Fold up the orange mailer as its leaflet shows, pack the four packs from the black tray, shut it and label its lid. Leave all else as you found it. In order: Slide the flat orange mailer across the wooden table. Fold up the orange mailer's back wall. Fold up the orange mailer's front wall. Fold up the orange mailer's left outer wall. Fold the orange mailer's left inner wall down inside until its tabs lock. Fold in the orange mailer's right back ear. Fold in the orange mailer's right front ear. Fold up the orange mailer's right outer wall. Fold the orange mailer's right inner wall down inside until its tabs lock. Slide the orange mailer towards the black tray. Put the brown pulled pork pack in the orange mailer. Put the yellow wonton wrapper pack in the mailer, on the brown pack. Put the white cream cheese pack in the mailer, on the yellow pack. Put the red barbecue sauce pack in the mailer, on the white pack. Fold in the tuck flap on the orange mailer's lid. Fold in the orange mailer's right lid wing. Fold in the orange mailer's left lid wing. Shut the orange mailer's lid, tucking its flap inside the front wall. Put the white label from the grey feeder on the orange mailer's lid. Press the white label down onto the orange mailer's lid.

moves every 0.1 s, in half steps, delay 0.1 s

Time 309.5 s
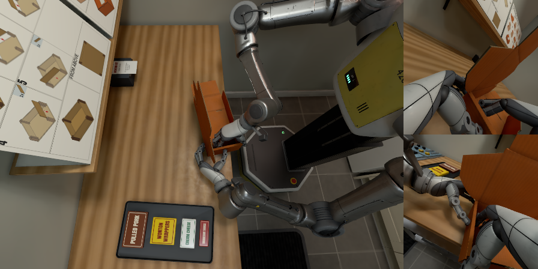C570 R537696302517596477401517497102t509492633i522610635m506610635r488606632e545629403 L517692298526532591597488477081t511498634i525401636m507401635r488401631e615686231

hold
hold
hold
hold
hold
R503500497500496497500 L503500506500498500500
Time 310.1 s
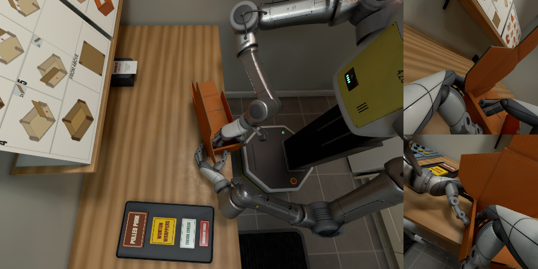C570 R537696302517596477401517498101t509493633i523610635m506610635r488606632e545629403 L517692298526532591596488476082t511498634i525400636m507401635r488400631e615686230

R501500496500494494500 L503502509500496500500t500499501
R501500496 Lt500498501
R503500497499498496500
hold
Lt501496500
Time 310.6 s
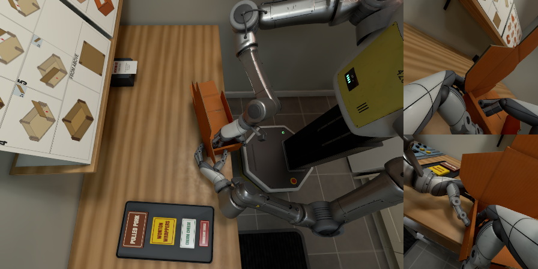C570 R537696302520595477402519496102t509492633i522611635m506610635r488606632e545629403 L517692298526532591597488477083t510500634i525400636m507401635r488400631e616686231

hold
Lt501495500
hold
Lt501494501
L503498506501498499500
R503500500499494499500 L501496501514494492500
R501500501499492499500 L500494497526490484500t501494501
R503502503501492499500 L500488497527488479500t501494501
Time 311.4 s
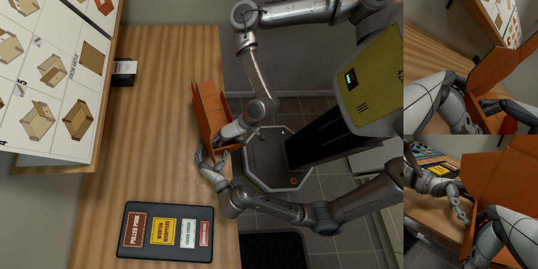C570 R537696302520595477402519494102t509493634i522611635m506610635r488606632e545628403 L517692298525522594596485478082t511499634i525400636m507401635r488400631e617687232

R503500503501492499500 L503482500520488478500
R503500503 L506482506509486480500
L508484514502484487500
L510492516496484499500
R504500496 L508500514493488507500
